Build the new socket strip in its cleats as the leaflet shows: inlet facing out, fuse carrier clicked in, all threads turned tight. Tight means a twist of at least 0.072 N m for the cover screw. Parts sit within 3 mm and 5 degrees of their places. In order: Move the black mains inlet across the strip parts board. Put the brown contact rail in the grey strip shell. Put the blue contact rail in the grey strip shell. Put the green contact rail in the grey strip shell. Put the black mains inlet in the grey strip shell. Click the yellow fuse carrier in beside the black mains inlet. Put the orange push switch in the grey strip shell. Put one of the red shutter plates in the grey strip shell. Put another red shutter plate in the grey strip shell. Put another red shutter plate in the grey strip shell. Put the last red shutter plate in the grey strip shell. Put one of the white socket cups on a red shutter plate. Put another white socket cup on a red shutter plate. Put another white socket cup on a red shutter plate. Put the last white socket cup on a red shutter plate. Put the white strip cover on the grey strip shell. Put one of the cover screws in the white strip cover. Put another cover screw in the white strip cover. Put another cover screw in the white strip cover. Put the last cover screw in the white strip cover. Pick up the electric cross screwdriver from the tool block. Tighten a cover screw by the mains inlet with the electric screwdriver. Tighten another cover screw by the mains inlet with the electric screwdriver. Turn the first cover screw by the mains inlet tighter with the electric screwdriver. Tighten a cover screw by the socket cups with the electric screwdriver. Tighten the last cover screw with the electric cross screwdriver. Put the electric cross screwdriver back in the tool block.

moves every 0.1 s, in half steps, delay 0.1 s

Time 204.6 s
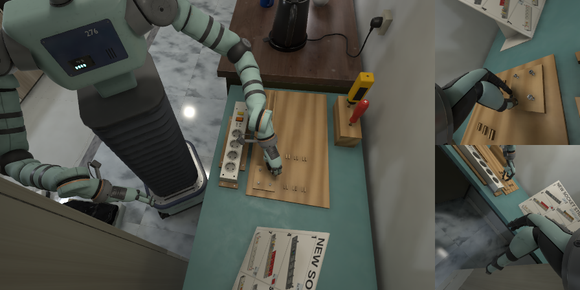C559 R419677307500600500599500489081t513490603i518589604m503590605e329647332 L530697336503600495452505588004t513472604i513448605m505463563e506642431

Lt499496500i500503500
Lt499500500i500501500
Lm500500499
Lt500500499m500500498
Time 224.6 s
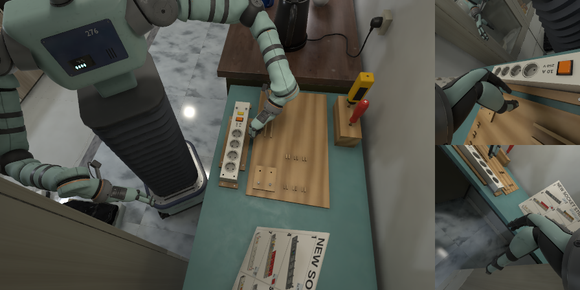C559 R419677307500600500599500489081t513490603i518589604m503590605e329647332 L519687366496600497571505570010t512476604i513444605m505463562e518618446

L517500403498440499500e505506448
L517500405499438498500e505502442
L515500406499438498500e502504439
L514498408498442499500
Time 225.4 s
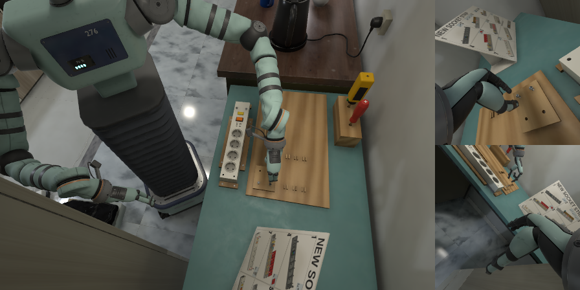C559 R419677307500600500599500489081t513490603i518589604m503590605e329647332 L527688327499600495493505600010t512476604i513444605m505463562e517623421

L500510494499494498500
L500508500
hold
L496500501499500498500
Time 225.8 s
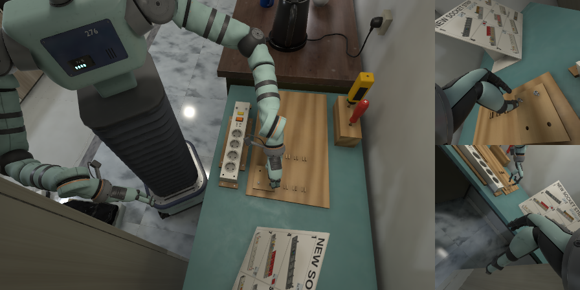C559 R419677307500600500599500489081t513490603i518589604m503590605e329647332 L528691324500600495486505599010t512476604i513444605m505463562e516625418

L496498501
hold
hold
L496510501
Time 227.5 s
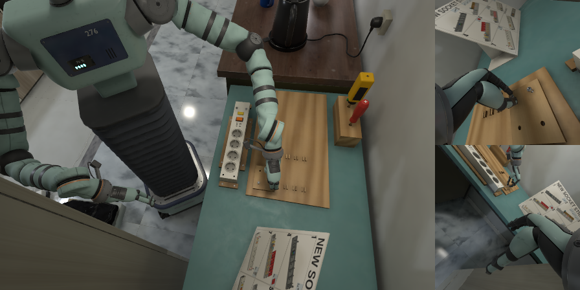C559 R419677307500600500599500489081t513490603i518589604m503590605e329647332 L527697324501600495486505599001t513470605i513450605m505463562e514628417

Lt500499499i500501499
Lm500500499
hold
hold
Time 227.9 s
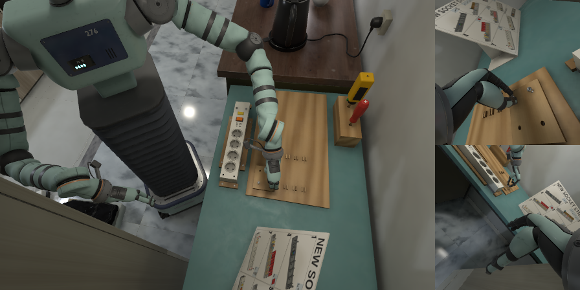C559 R419677307500600500599500489081t513490603i518589604m503590605e329647332 L527696324501600495486505599000t513470604i514451605m505463562e514628417

hold
L498478501m500500499
L494458502500498500500
L483444505500490500500
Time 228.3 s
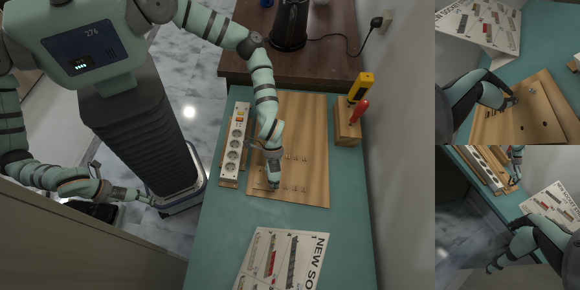C559 R419677307500600500599500489081t513490603i518589604m503590605e329647332 L527694323501600495485505599001t513470604i514451605m505463561e515627417

L469438509500478500500
L447450512501462502500
L427472516501450502500
L422486517500444500500
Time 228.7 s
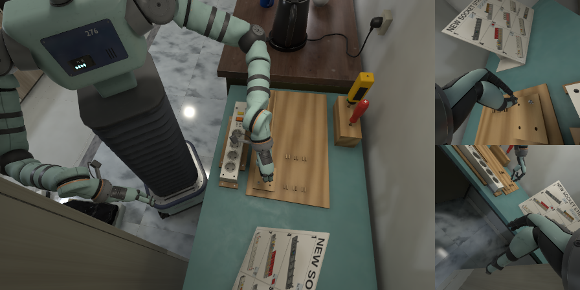C559 R419677307500600500599500489081t513490603i518589604m503590605e329647332 L519683326501600495465505593001t513470604i514451605m505463561e516625422

L424492517500442500500
L423496515500442500500
L421500516500444500500
L422500517500444500500
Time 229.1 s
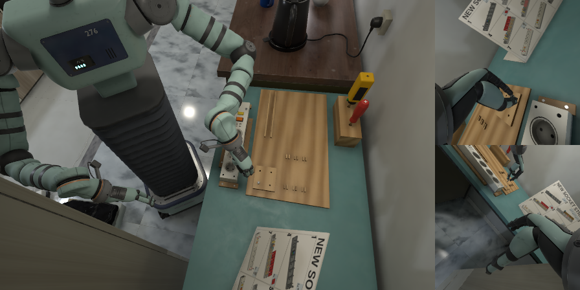C559 R419677307500600500599500489081t513490603i518589604m503590605e329647332 L502682329503600496428505570001t513470604i514451605m505463561e509637420

L427500516500448500500
L443504513502460499500
L459508510502472501500
L476510505502484501500
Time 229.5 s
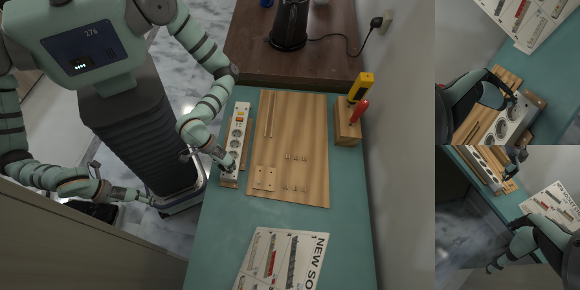C559 R419677307500600500599500489081t513490603i518589604m503590605e329647332 L489682332505600497409506541001t513470604i514451605m505463561e494652413

L490512503
L497508503
L499504502500500500500
hold
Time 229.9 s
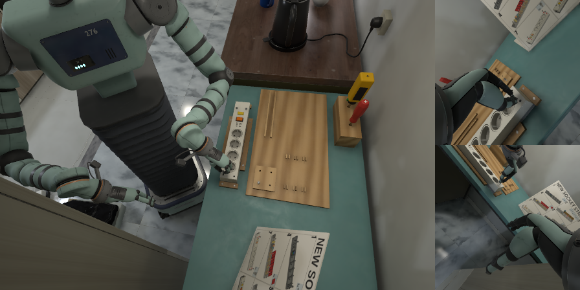C559 R419677307500600500599500489081t513490603i518589604m503590605e329647332 L487685332505600498407505537001t513470604i514451605m505463561e489655412

hold
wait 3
L501498502
hold
hold
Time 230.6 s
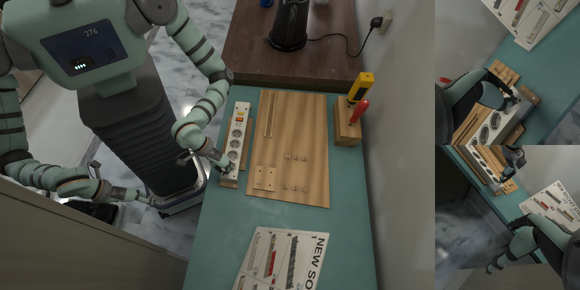C559 R419677307500600500599500489081t513490603i518589604m503590605e329647332 L487685332505600498407505537001t513470604i514451605m505463561e489655412

L497504503
L495508504
L497506503e506496498
hold
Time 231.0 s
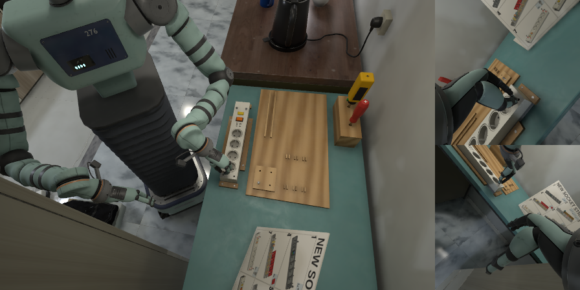C559 R419677307500600500599500489081t513490603i518589604m503590605e329647332 L487687333505600498407505537001t513470604i514451605m505463561e489655412

L501500502
L501500502
hold
L498498501
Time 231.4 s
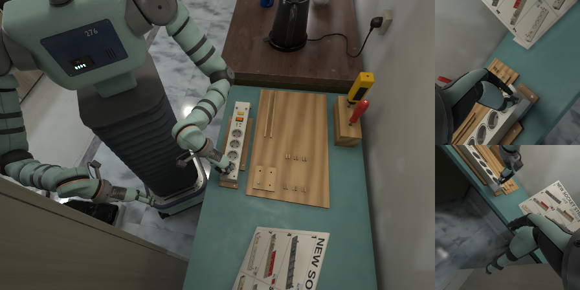C559 R419677307500600500599500489081t513490603i518589604m503590605e329647332 L487687333505600498407505537001t513470604i514451605m505463561e490654412

hold
hold
hold
L499498502
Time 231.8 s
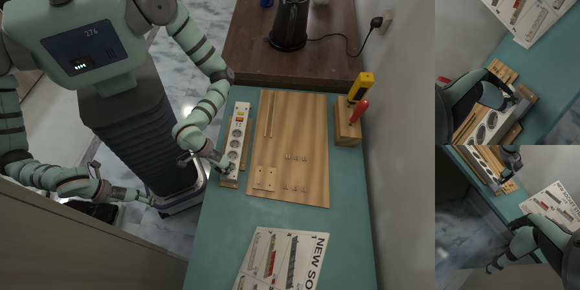C559 R419677307500600500599500489081t513490603i518589604m503590605e329647332 L487688333505600498407505537001t513470604i514451605m505463561e490654412

L499500502
L499500502
L499500502
L498500501
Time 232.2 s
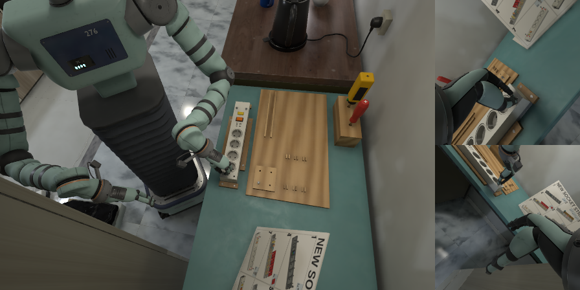C559 R419677307500600500599500489081t513490603i518589604m503590605e329647332 L487688333505600498407505537001t513470604i514451605m505463561e490654412

L498500501
L498500501
L499500502
L499500502t500499500i500501500
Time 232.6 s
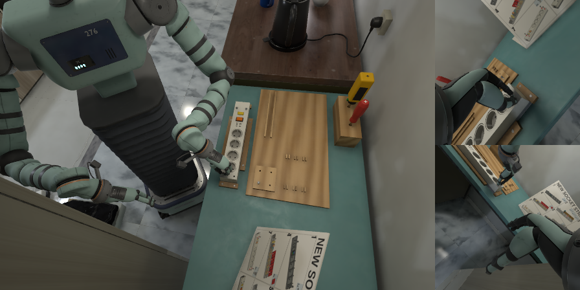C559 R419677307500600500599500489081t513490603i518589604m503590605e329647332 L487689333505600498407505537001t513470604i514451605m505463561e490654412

Lt500501500i500499500
Lt500502500i500498500
Lt500502500i500498500
Lt500503500i500497500
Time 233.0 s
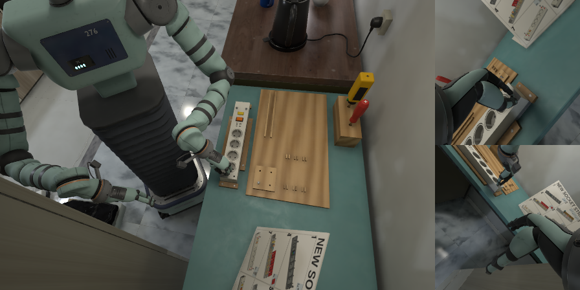C559 R419677307500600500599500489081t513490603i518589604m503590605e329647332 L487689333505600498407505537002t513471604i514450605m505463561e490654412

Lt500504500i499496500m500500501
hold
Lt500503500m500500501
Lm500500501
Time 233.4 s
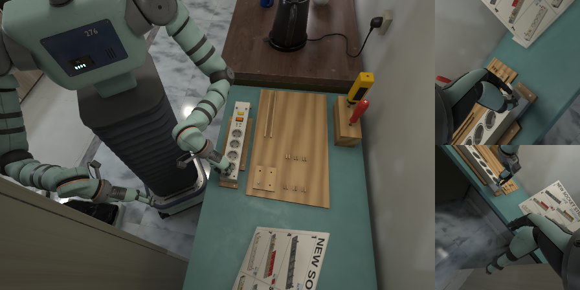C559 R419677307500600500599500489081t513490603i518589604m503590605e329647332 L487689333505600498407505537008t513475604i513446605m505463561e490654412

Li500499500
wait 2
L512484498
L527474494
L555484488
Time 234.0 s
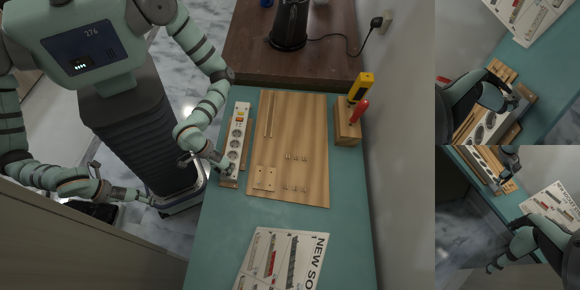C559 R419677307500600500599500489081t513490603i518589604m503590605e329647332 L488688332505600498407505537010t513476604i513445605m505463562e490654412

L585498483e549458496
L596504479e551454495
L594504480e542458494
L575506486
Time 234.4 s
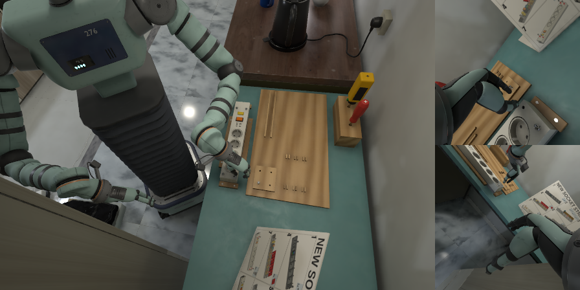C559 R419677307500600500599500489081t513490603i518589604m503590605e329647332 L504687328504600498407505537010t513476604i513445605m505463562e499646411

L552508491
L525510494
L508510500
L501508502499500498500
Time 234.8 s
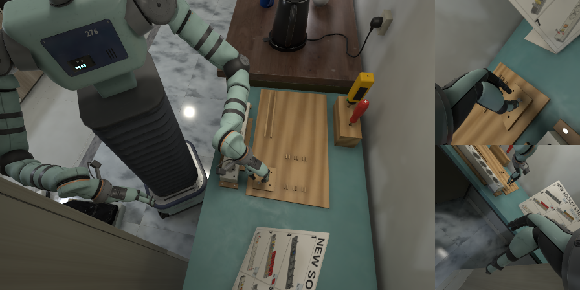C559 R419677307500600500599500489081t513490603i518589604m503590605e329647332 L517690326504600498407505537010t513476604i513445605m505463562e503642410

L499504502
hold
L496498501
hold
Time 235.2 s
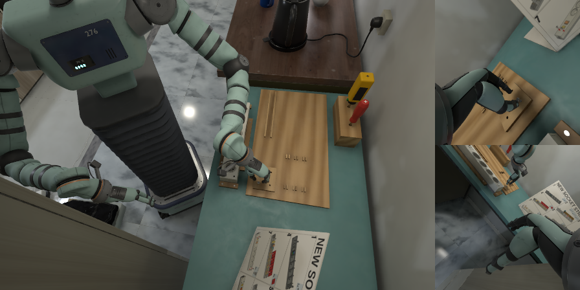C559 R419677307500600500599500489081t513490603i518589604m503590605e329647332 L517692326505600498407505537010t513476604i513445605m505463562e503642410

hold
L499510502
L499522502
L499520502
L500512500
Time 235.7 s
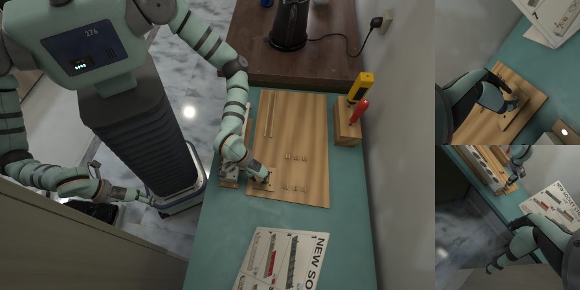C559 R419677307500600500599500489081t513490603i518589604m503590605e329647332 L517695326505600498407505537010t513476604i513445605m505463562e502643410

hold
L499498502
Lt500498500i500502500
Lt500496500i500504500
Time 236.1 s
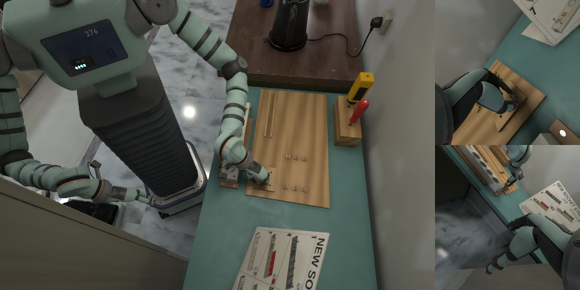C559 R419677307500600500599500489081t513490603i518589604m503590605e329647332 L517697326505600498407505537010t513476604i513445605m505463562e502644410

hold
Lt500496500i500504500
Lt500497500i500504500
Lt500497500i501504500
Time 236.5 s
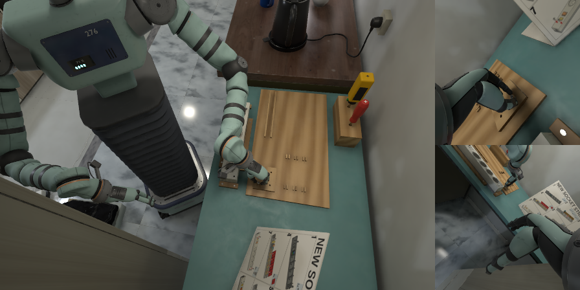C559 R419677307500600500599500489081t513490603i518589604m503590605e329647332 L517697326505600498407505537004t513473604i513449605m505463562e502644410

Lt500496500i501505500
Lt500499500i500501500
Lm500500499
Lt500500499
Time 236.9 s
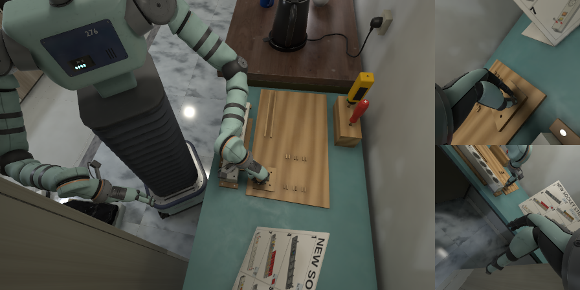C559 R419677307500600500599500489081t513490603i518589604m503590605e329647332 L517697326505600498407505537001t513471605i513452606m505463562e502644410

hold
Lt500498500i500502500
hold
L498494501i500502499
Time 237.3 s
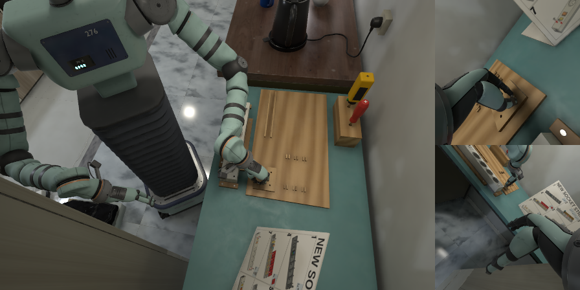C559 R419677307500600500599500489081t513490603i518589604m503590605e329647332 L517697326505600498407505537001t513471604i513452606m505463561e502644410

L498476501m500500499
L494456502500502500500
L477440507500510500500e516486510
L457436511500520500500
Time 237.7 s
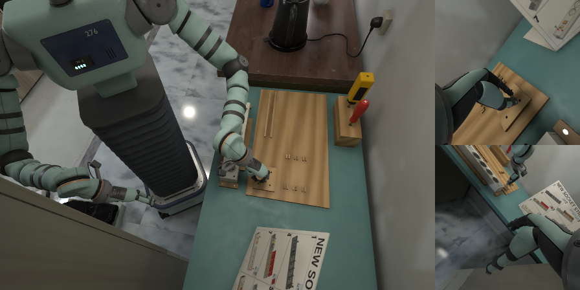C559 R419677307500600500599500489081t513490603i518589604m503590605e329647332 L516690326505600498408505538001t513471605i513452605m505463561e502643410

L434454518500530500500
L417478521500538500500
L426494518500536500500
L445502512501526502500
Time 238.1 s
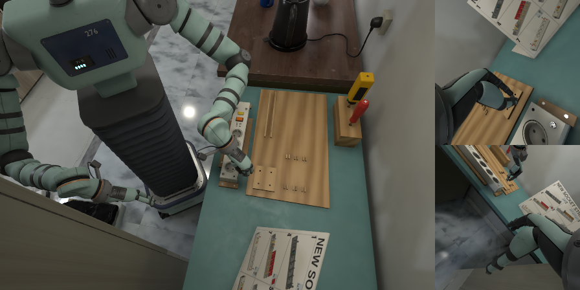C559 R419677307500600500599500489081t513490603i518589604m503590605e329647332 L502683329505600496419506559001t513471605i513452605m505463561e505642416

L469508507501514502500
L487510504500506500500
L496508501
L498504501
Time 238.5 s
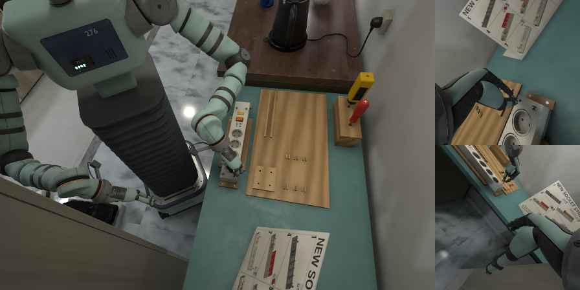C559 R419677307500600500599500489081t513490603i518589604m503590605e329647332 L496685330504600496425506566001t513471605i513452605m505463561e505642418

L499500502
hold
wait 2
L498498501
L496500501
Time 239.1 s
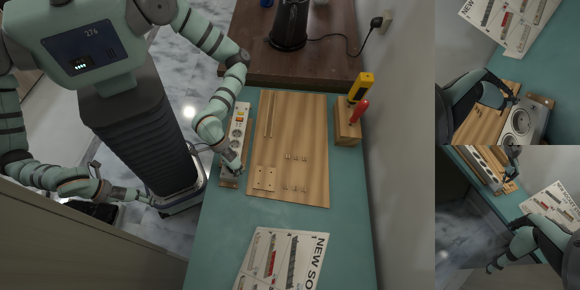C559 R419677307500600500599500489081t513490603i518589604m503590605e329647332 L496685331504600496425506566001t513471605i513452605m505463561e505643418

L497502503
L497502503
hold
L498500501
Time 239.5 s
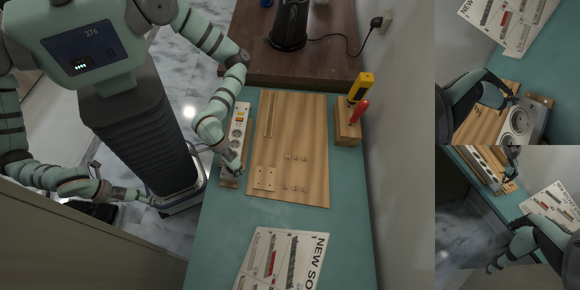C559 R419677307500600500599500489081t513490603i518589604m503590605e329647332 L496686331504600496425506566001t513471605i513452605m505463561e504643418

L500500500
L501500502
hold
L499498502
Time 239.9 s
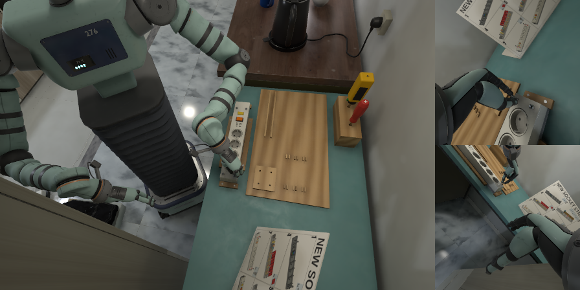C559 R419677307500600500599500489081t513490603i518589604m503590605e329647332 L496687331504600496425506566001t513471605i513452605m505463561e504643418

L498498501
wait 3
L497498503
hold
L499500502
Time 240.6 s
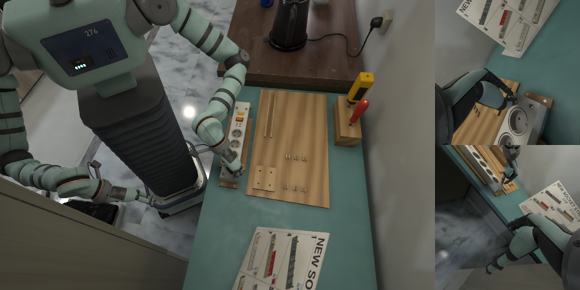C559 R419677307500600500599500489081t513490603i518589604m503590605e329647332 L496687331504600496425506566001t513471605i513452605m505463561e504643418

hold
L498500501
L498500501e503494497
L498500501
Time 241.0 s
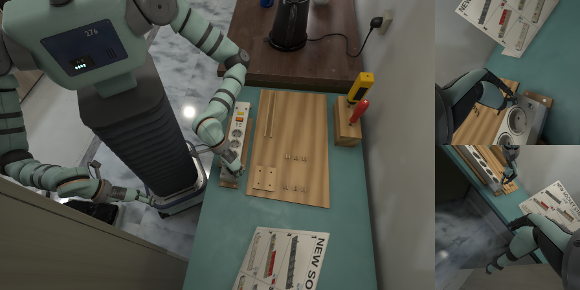C559 R419677307500600500599500489081t513490603i518589604m503590605e329647332 L496688331504600496425506566001t513471605i513452605m505463561e504643418

L500500500i500501500
Lt500499500
Lt500501500i500499500
Lt500502500
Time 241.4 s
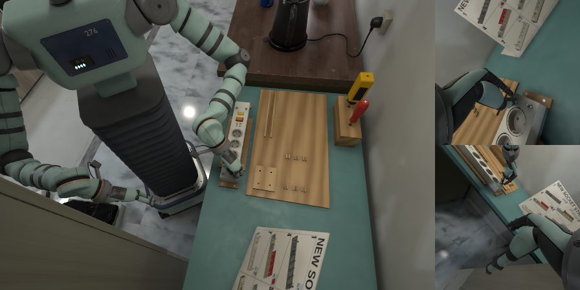C559 R419677307500600500599500489081t513490603i518589604m503590605e329647332 L496689330504600496425506566001t513471605i513452606m505463561e504643418

Lt500502500i500498500
Lt500503500i499497500
Lt500505500i499495500m500500501
Lt500504500
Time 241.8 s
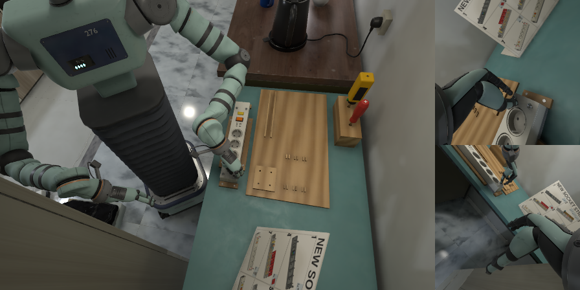C559 R419677307500600500599500489081t513490603i518589604m503590605e329647332 L496689330504600496425506566005t512474605i513449605m505463561e504643418

Li500497500
Li500498500m500500501
hold
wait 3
L498484501
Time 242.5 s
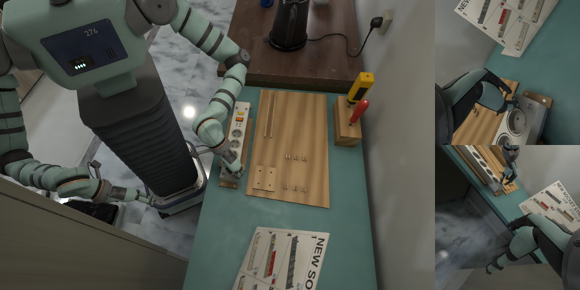C559 R419677307500600500599500489081t513490603i518589604m503590605e329647332 L496689330504600496425506566010t512477605i513445605m505463562e504643418

L498470501
L499468502
L499474502
L499480502
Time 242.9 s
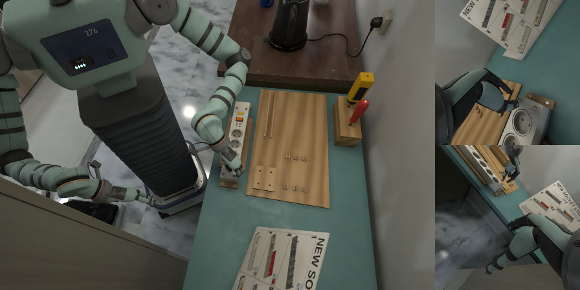C559 R419677307500600500599500489081t513490603i518589604m503590605e329647332 L496684331504600496425506566010t512477605i513445605m505463562e505642418

L498484501
L498490501
L498494501
hold
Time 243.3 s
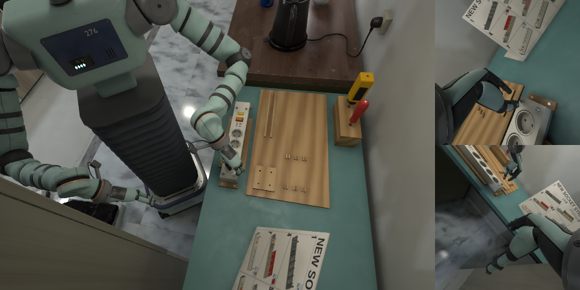C559 R419677307500600500599500489081t513490603i518589604m503590605e329647332 L496681331504600496425506566010t512477605i513445605m505463562e506641418

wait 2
Lt500503500i500495501m500501503
Lt500513501i500484502m499496519
Lt500525501i502474501m497477537
Lt501528499i504473498m497456537
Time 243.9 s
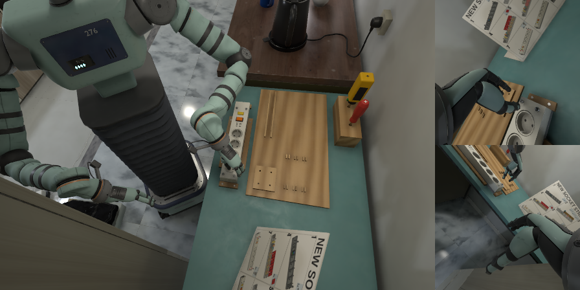C559 R419677307500600500599500489081t513490603i518589604m503590605e329647332 L496681330504600496425506566024t512485606i513434607m505462575e506641418

Lt501521497i505482497m498457522
Lm501471506
Lm501484500
Lm501492499
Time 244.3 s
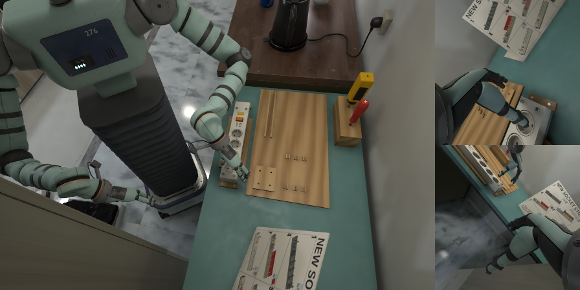C559 R419677307500600500599500489081t513490603i518589604m503590605e329647332 L496681330504600496425506566081t513509604i518412604m503416606e505641418

L499492502t500498501i500505501m501503500
L499476502t500492501i500510501m500511500
L499458502t500489501i500507501m500511500
L509440508t500490501i500504500m500504500e516480497
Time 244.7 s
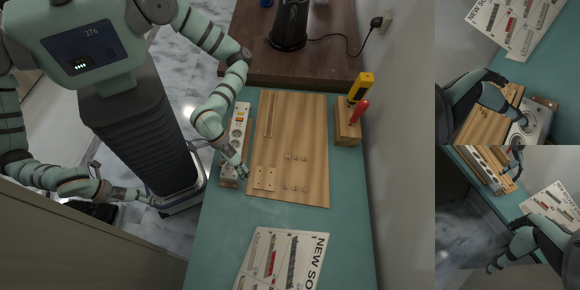C559 R419677307500600500599500489081t513490603i518589604m503590605e329647332 L496678331504600496425506566075t513506604i518419606m503419606e506641418

L524430516500496500500t500497501i500501500e525470505
L547438530501492502500t500505499
L569452542502490501500t500506499i500501500m500502500
L582466548502490499500t500499499i500502500
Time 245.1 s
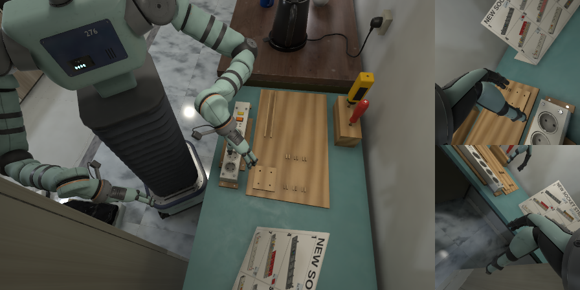C559 R419677306500600500599500489081t513490603i518589604m503590605e329647332 L504665335503600496423505563069t513503605i518421606m503421606e511635420

L584474550500488500500t500497500i500502500
L585476552500488500500
L585476552502488499500t500498500
L582476550502488501500
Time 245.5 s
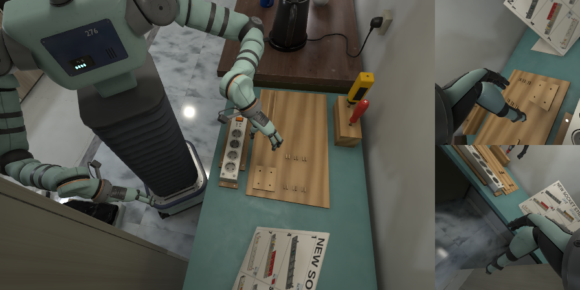C559 R419677307500600500599500489081t513490603i518589604m503590605e329647332 L523660346503600497418504557065t513501605i518423606m503423606e516626433

L584476550502488501500
L584476550500488500500t500502500
L584476550500488500500
L582476550502488499500t500498500
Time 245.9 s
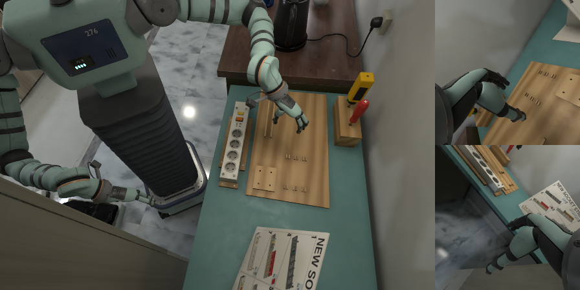C559 R419677307500600500599500489081t513490603i518589604m503590605e329647332 L543655357502600498413503549065t513500605i518423606m503423606e519616444

L582476550502488499500t500501500
L582476550500488500500
L582476550500488500500
L584476550502486499500
